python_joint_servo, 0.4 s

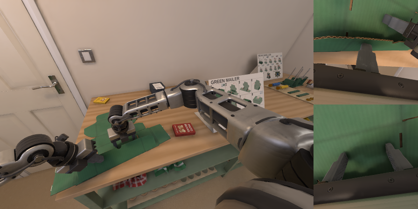R joints 82 20 -104 87 -105 71 -109, 480 -56 16, 15 0 -99, 0 -100 0, 79. L joints 66 43 -82 110 -104 59 -113, 418 57 56, 12 -47 -88, 1 -88 47, 0. Torso joints 454. Base. Head -29 35. Camera 115 -42 484, 72 -39 -58, -48 -88 0
right.servo_j([1.438, 0.346, -1.809, 1.514, -1.827, 1.233, -1.895])
right.gripper.move(0.079)
left.servo_j([1.147, 0.747, -1.432, 1.922, -1.822, 1.037, -1.969])
left.gripper.move(0.000)
torso.move(0.454)
base.move(0.000, 0.000, 0.000)
head.move(-0.500, 0.619)

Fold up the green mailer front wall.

right.servo_j([1.413, 0.338, -1.820, 1.483, -1.827, 1.211, -1.919])
left.servo_j([1.122, 0.667, -1.436, 1.712, -1.692, 1.040, -2.161])
torso.move(0.453)
base.move(0.000, 0.000, 0.001)
